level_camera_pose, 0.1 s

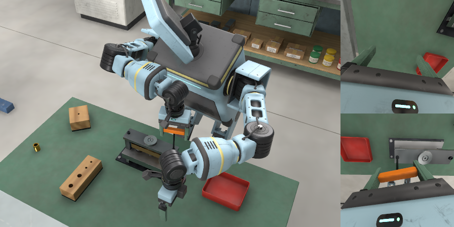R 17 975 915, -1 100 1, -98 -1 22, 83. L 8 1030 649, 0 100 0, 45 0 89, 110. Base. Camera 1212, 0 69 73, 100 0 0
R504744479499600501402499522083 L502758412500600500545500589110 B500500500

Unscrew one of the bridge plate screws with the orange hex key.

R504744479499600501403499475073
